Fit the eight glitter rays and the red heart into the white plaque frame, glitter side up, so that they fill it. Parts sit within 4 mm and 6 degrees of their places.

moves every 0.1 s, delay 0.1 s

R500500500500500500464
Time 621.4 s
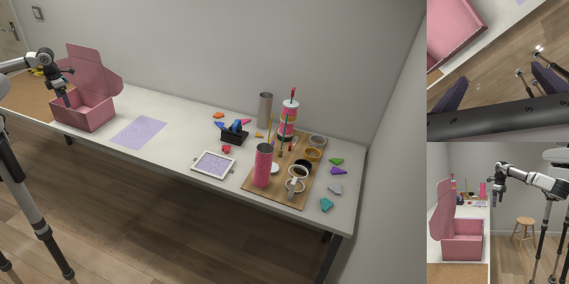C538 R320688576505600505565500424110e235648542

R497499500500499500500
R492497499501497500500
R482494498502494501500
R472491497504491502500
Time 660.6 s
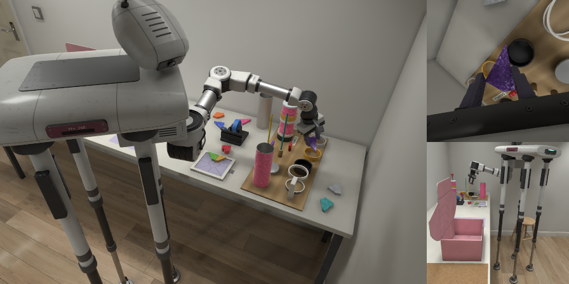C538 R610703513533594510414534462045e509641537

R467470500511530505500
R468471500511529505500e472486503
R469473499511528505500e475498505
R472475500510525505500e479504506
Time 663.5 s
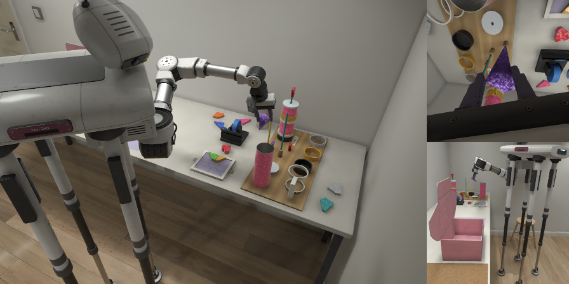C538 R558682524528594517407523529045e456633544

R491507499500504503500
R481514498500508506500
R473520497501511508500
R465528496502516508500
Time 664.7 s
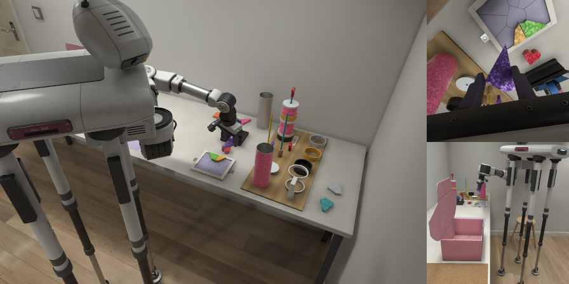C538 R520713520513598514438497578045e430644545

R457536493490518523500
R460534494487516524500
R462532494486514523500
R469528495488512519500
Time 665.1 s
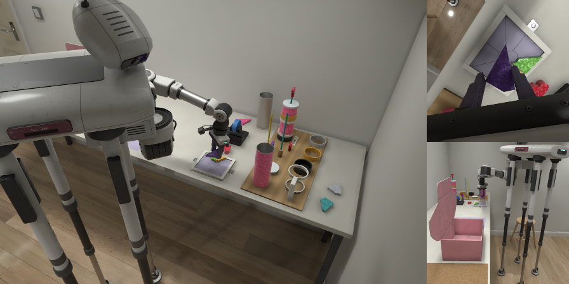C538 R503728518485599501461493592045e429648545

R477524496491509514500
R487518498494505508500
R493513499497502504500
hold
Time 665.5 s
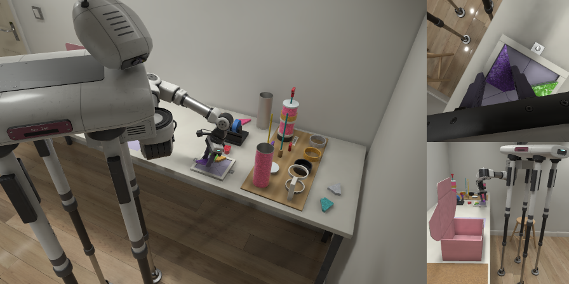C538 R493737516465593492474499596045e433653547

R500502499
hold
R500500500
hold
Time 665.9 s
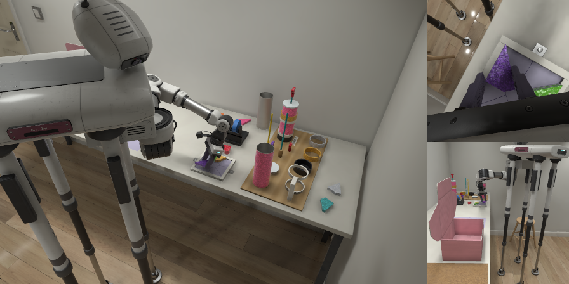C538 R492740516464593491475500597045e433654547

R499502500
R499504500
R500506500
R500507500
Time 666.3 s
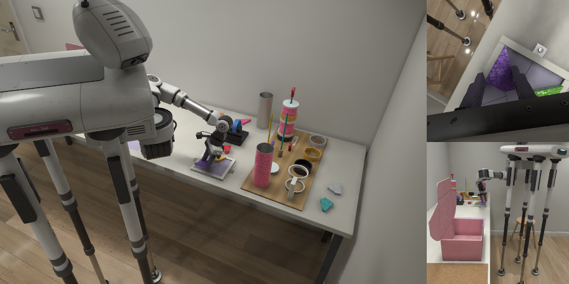C538 R492741516464593491474500597045e433655547

R500507500
R500507500
R500505500
R499503499
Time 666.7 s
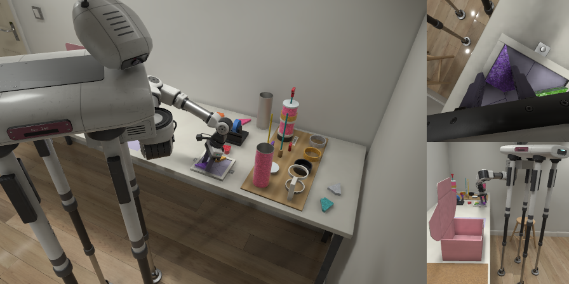C538 R492744516464593490475500597045e434656547

hold
hold
R500501500
R500502500
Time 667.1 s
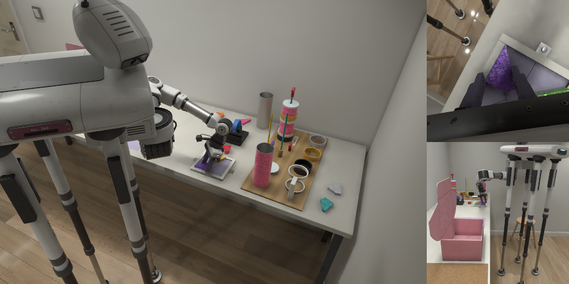C538 R491744516464593491474500597045e434657547

R500502500
hold
hold
R499499499
hold
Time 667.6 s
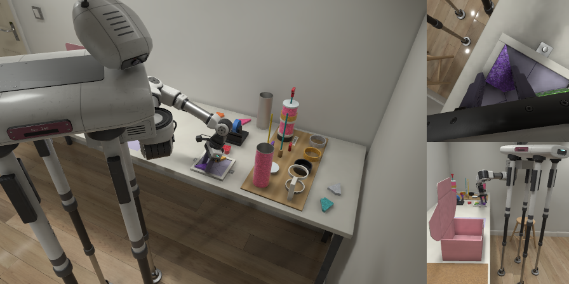C538 R491745516464593491474500597045e434657547

R499500499
R500502500
hold
hold
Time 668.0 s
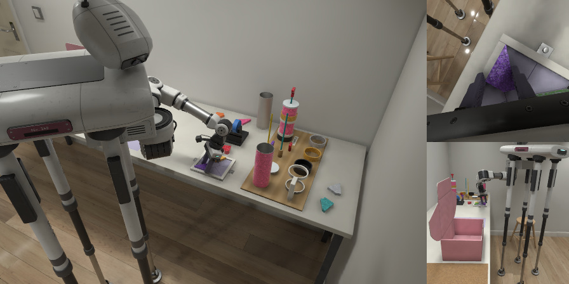C538 R491745515464593491474500597045e434657547

hold
R500500500500500500531
hold
hold
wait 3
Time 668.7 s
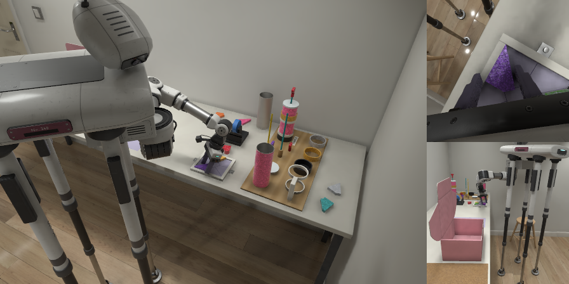C538 R491745515464593490474500597064e434657547

hold
hold
R500499500
R500494500
R501488499501499499500e495495499
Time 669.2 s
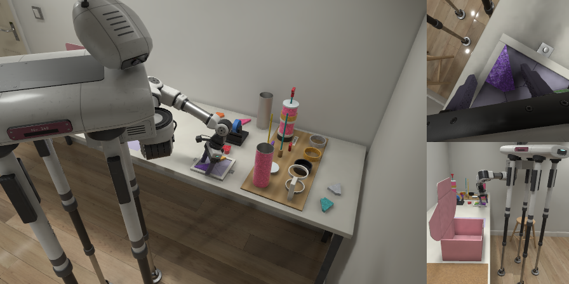C538 R491745515464593490474500597076e434657547

R505484493504493499500e499494500
R510483487507485499500
R516486480510475499500
R521489475513469497500
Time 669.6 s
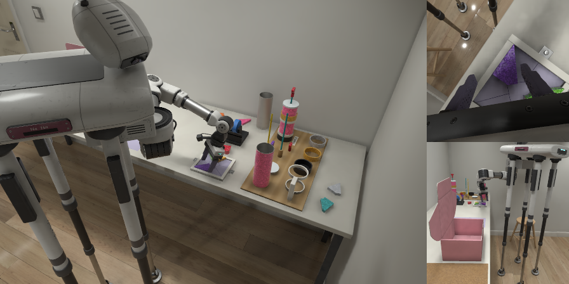C538 R494738512466594492461494592076e434655547

R524492472514465495500
R525493472514464494500
R525493472512464493500
R526493472511464491500
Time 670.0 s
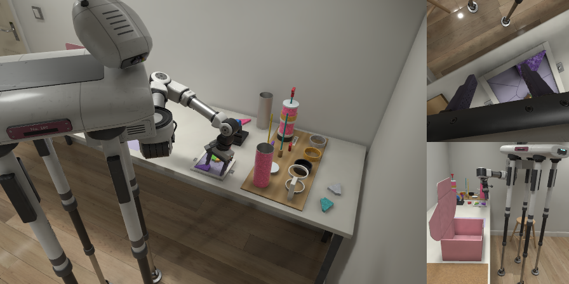C538 R503735501476597496422483561076e443652548

R526494472509463490500
R527494472508463490500
R528494472506463489500
R528495472504463489500e529506498
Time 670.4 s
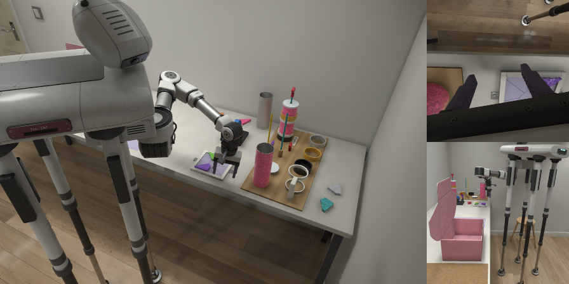C538 R513733491489599499402489519076e454651548

R528495472502463488500e530509496
R529494472501463488500e530510497
R530494472499463488500
R530494472497463489500
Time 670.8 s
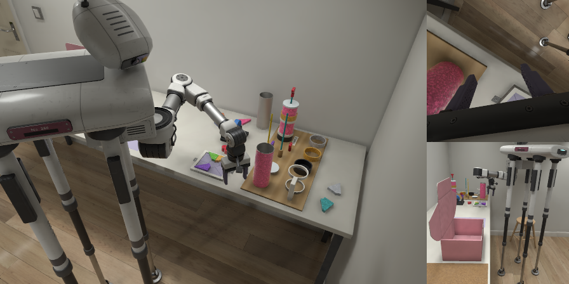C538 R526730478507600502408507462076e467654547

R531494473495464489500
R531494473494464489500
R532495474492464490500
R533495474491464491500
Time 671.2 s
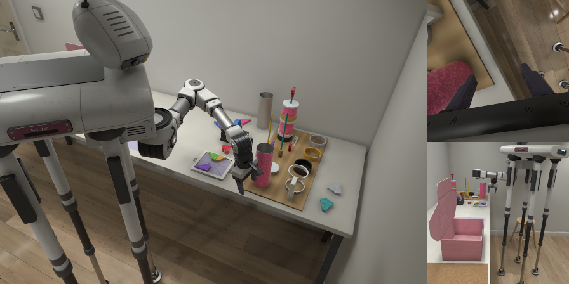C538 R538728466521598502440514421076e481658544

R533495475489465493500
R533495476489465494500
R535495477488465496500
R535496477488466497500e529520482
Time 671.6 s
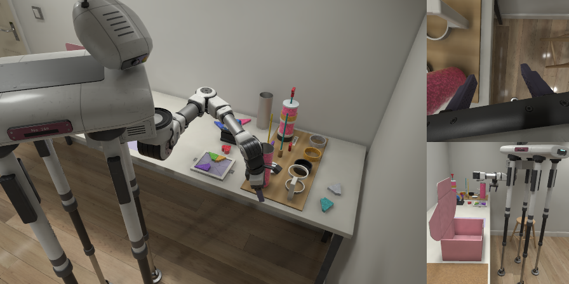C538 R552725456529596500486504401076e493665538

R536496480488466499500e528520480
R536496481488466500500
R537497483488465502500
R537499485489466504500
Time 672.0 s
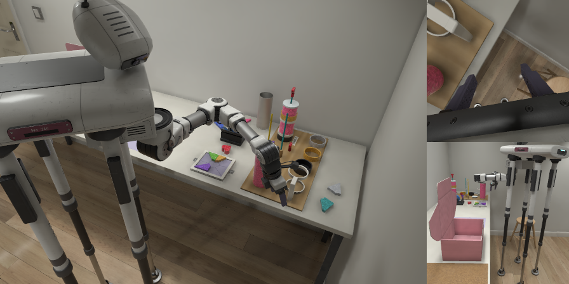C538 R567724448531595497533487407076e505673529

R538499488490466506500
R539500490491466507500
R539501494492465507500
R539502497493465508500
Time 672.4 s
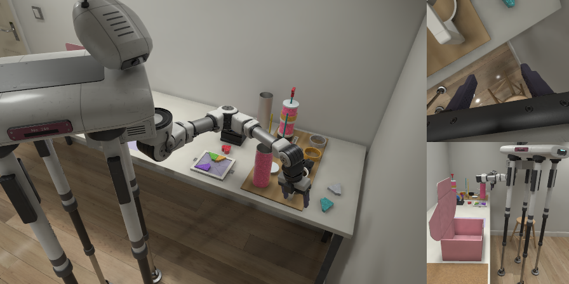C538 R583723443523597497574480436076e516677519

R538504501494465509500
R538504504496465509500
R537507507497465508500
R537508510498465507500
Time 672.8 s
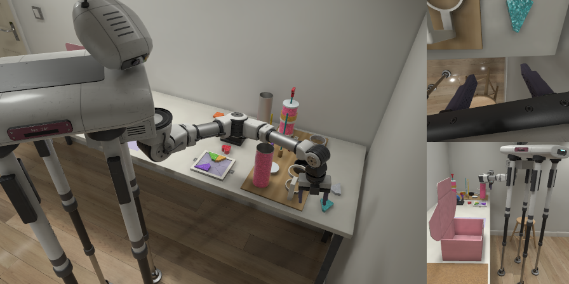C538 R598725444511599498598488481076e525677507

R536511513499465506500
R535512516500465506500
R532515518501466504500
R528518518501469503500
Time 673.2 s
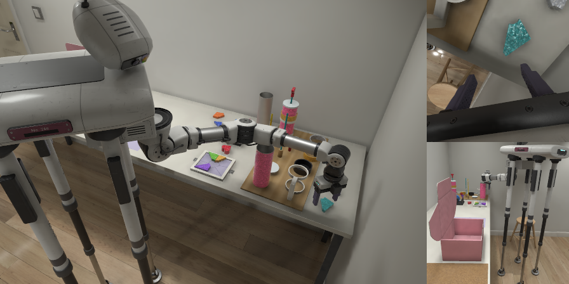C538 R613729449502600499595498531076e532677494

R521521516501474501500
R515521512501481500500
R509517508501488499500
R505512504
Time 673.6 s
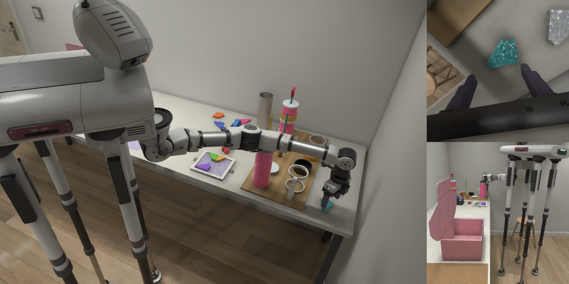C538 R621737454500600500580500560076e536678484

R502507502
R501503500500500500500
hold
hold
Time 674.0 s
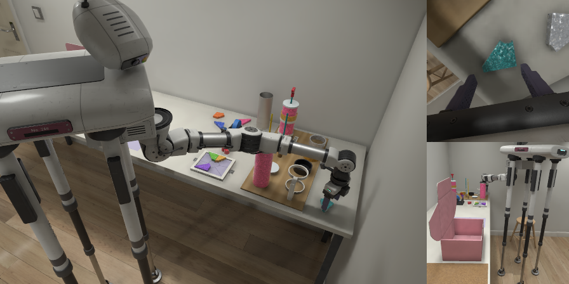C538 R622740455500600500578500563076e536679482

hold
Re500495501
Re501488502
Re502484502
Re501484502
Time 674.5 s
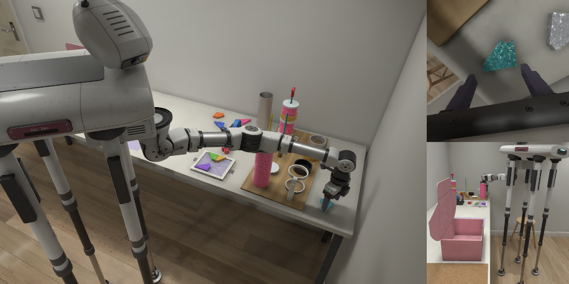C538 R622740455500600500578500562076e536677482

Re502483500
Re502484499
R500499500
hold
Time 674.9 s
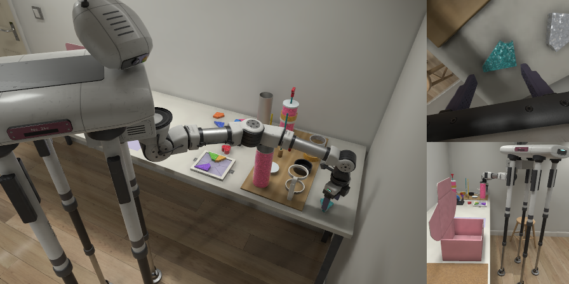C538 R622740455500600500578500562076e537670483

hold
hold
R501505500
R503511501
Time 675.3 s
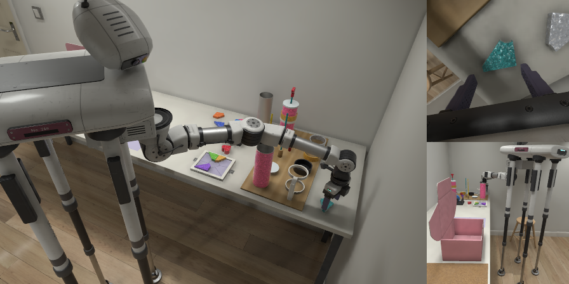C538 R622740455500600500578500562076e537669483

R503515501
R502515501
R501511500
R500507500
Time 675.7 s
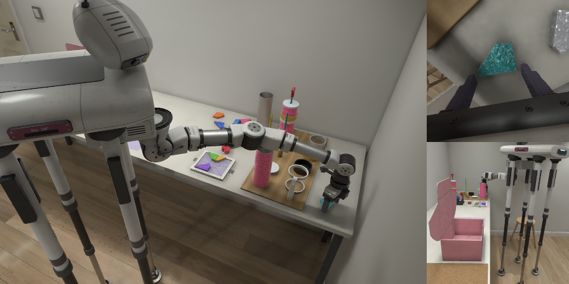C538 R623745455500600500578500562076e537672480

R500504500
R500502500
hold
hold
R500500500500500500483
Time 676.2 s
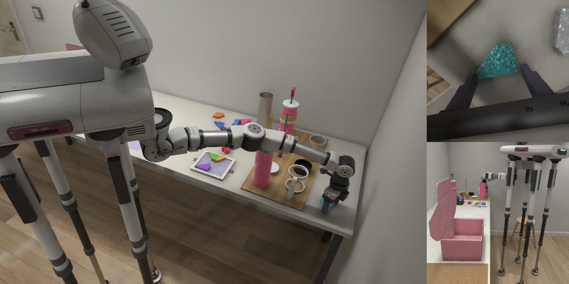C538 R623747455500600500578500562076e537673479

hold
hold
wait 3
R500499500
R500494500500500500494
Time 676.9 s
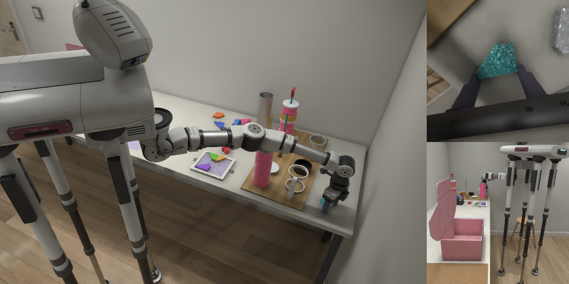C538 R623747455500600500578500562063e537673479

R500486500
R500472502500502500500
R499460505500506500500
R496451513500512499500
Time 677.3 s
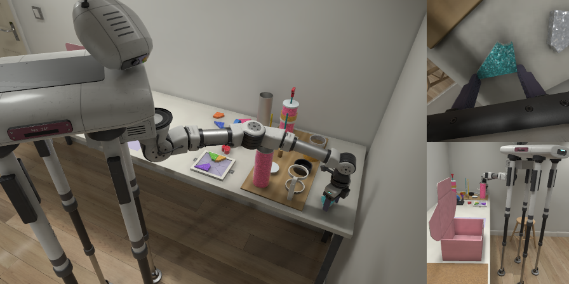C538 R623741455500600500579500562063e537670481

R492448520500518497500
R488451527500523495500
R485456531501525495500
R481463534503526494500
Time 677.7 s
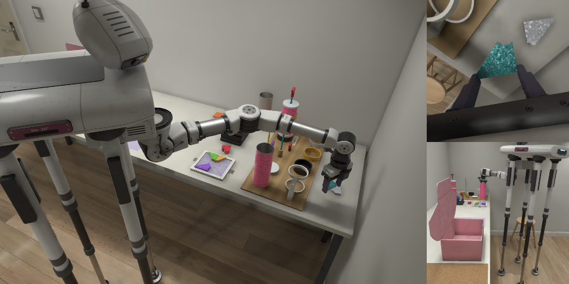C538 R620721463505600500591496542063e533659494

R478468536504527492500
R473474539505527491500
R470477540506525491500
R466482540507524492500
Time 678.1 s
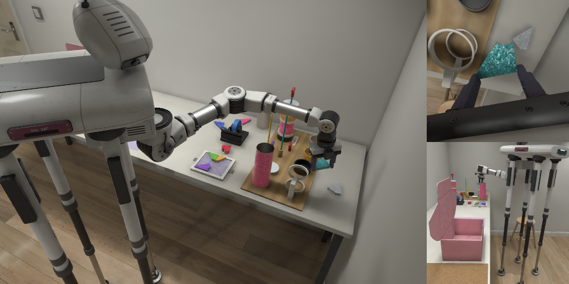C538 R611708477516599502599484505063e520650514

R463486540509524493500
R459492540510523495500
R457495539510522496500
R454498537510521498500
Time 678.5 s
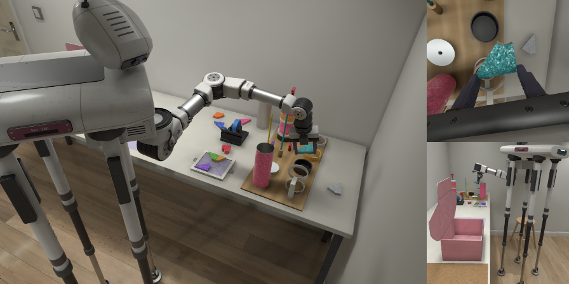C538 R596702494528596507592475470063e500644531

R452501536510520500500
R450505534510520502500
R449507532510520504500
R448510530509520507500
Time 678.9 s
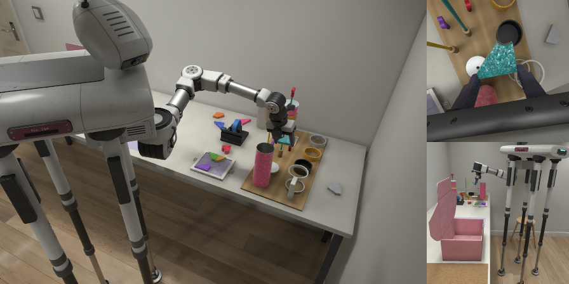C538 R576702509532594512578481441063e478642542

R447512529508519509500
R446515526506520510500
R446516524505521510500
R446517522504521511500
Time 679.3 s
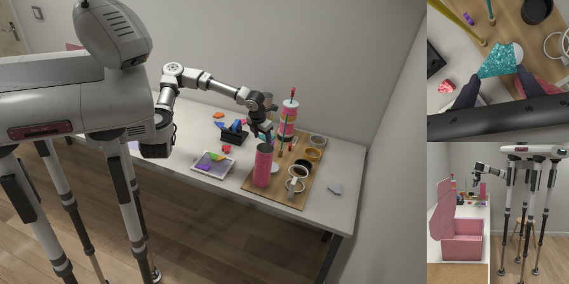C538 R555707520526595515560496420063e457641546

R446518520502521512500
R446520518501522512500
R446521517500523511500
R447522515498524510500
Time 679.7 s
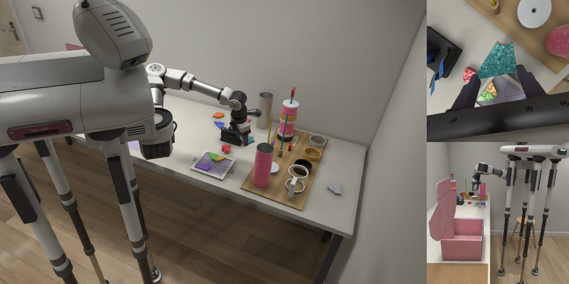C538 R533715529515598513533507406063e439642546

R448523514497525509500
R449524512497526508500
R450525510497526507500
R453526508497525506500
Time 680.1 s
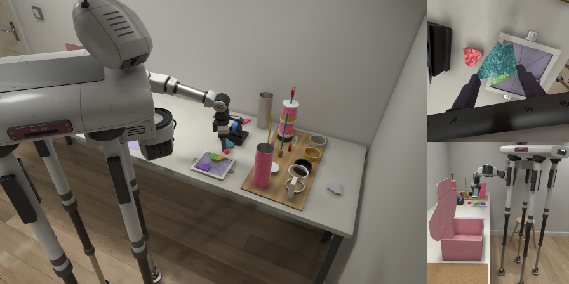C538 R511724535506600507497507400063e421645542

R457526507497524505500
R465524505497520503500
R474521503498515501500
R484516502499510501500
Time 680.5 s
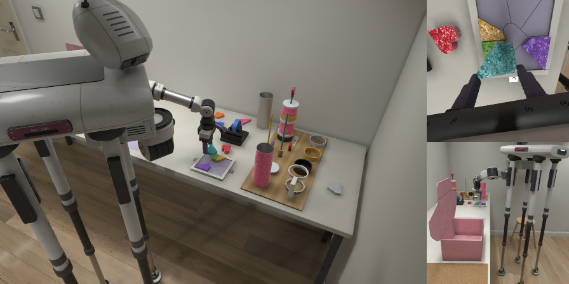C538 R494735538501600501465501406063e408649537

R491512501500506501500
hold
R499502500
hold
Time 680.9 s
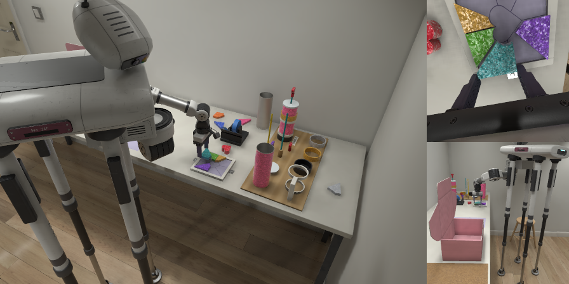C538 R489740538500600501456500410063e405651536

hold
R501502500
R501505500499501499500
R501508500
R500508500
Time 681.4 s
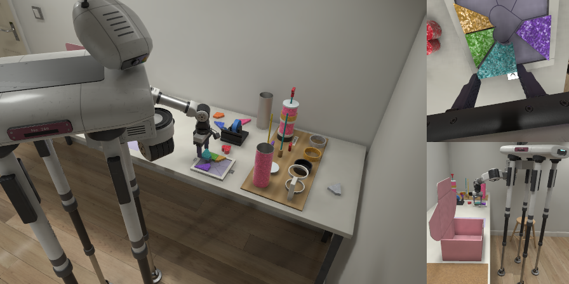C538 R489741538500600500455500410063e405651536

R500508500
R500507500
R500505502
R500502503
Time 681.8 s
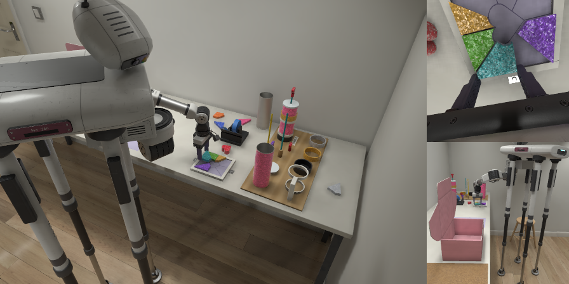C538 R489744538501600500455500411063e405653537

R500501503
R500501502
R500502501
R500502500
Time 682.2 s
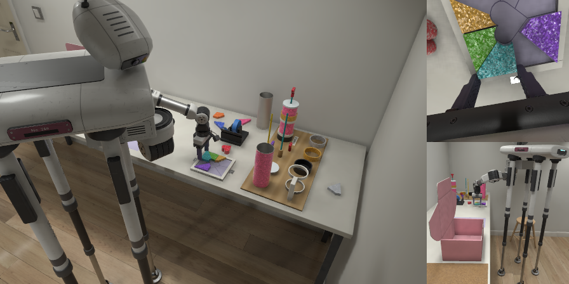C538 R489745539501600500455500411063e405654537

hold
hold
R500501500500500500511
hold
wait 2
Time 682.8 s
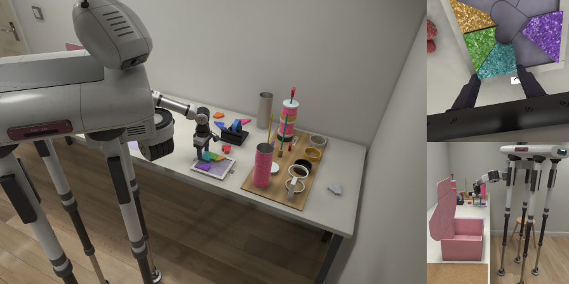C538 R489745539501600500455500411063e405654537

hold
hold
R500498500
R500493500
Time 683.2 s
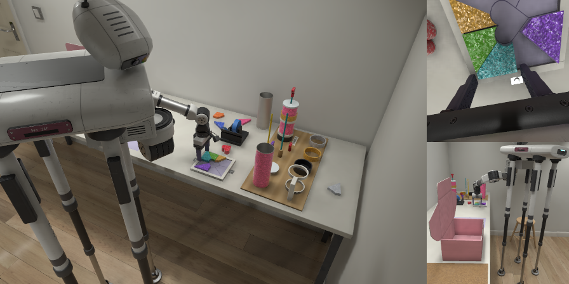C538 R489746539501600500455500411074e405654537

R500487503500499500500e497496498
R503483513502497499500
R506481527505494497500
R509484544511490495500
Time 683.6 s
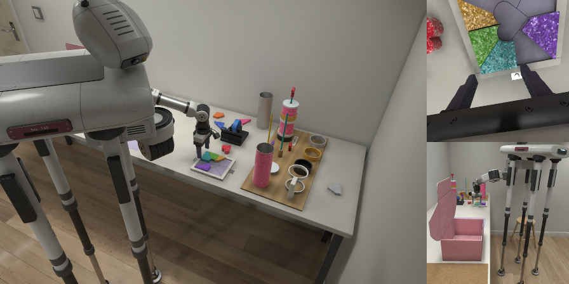C538 R490741541501600501457501410074e405653536

R511488556515487493500
R513493562516487491500
R515495564515487491500
R516498564510487493500
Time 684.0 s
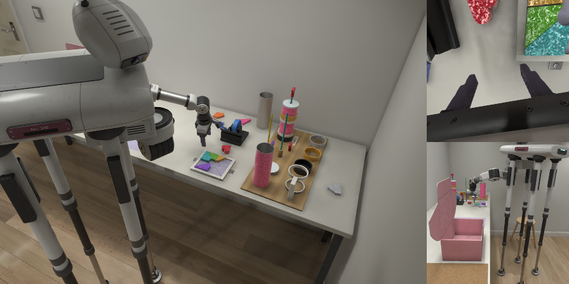C538 R493736559507598516470518406074e405651536

R518500562504487495500
R519503559496486498500e532516517
R521505554489486501500e544519520
R523507548484486503500
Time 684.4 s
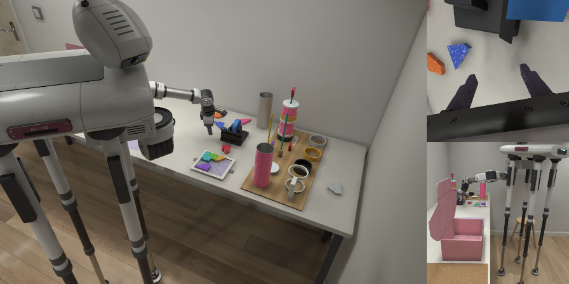C538 R501735587511596527492528404074e414656541

R525507540482486504500
R524508530485487504500
R521507522489489504500
R515507514493493503500
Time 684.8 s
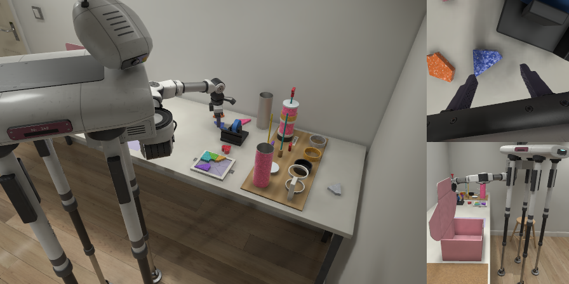C538 R510738605503600506511506401074e438663548

R509505508497496501500
R504504503
R502501501500499500500
hold
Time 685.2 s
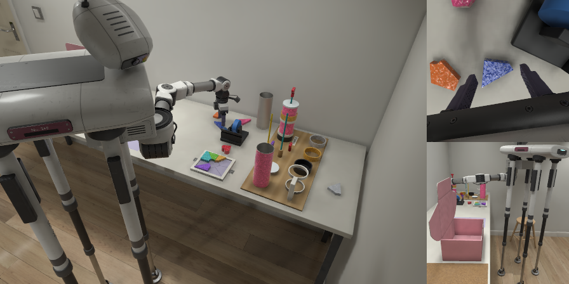C538 R515740609501600500518499402074e449666549

R500500500
R500501500
R500505501
R502510502
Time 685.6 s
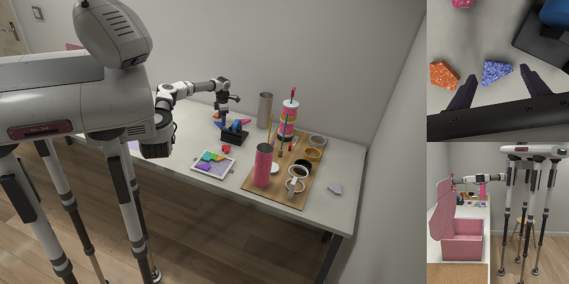C538 R515740609500600499518499402074e450666549

R502513502
R501514501501500500500
R500511500
R500507500
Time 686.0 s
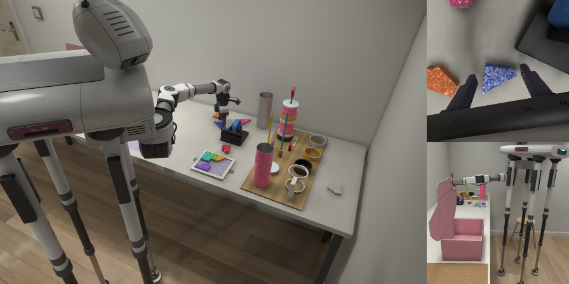C538 R515745609500600500518500402074e451669549

R500503500
R500502500
hold
hold
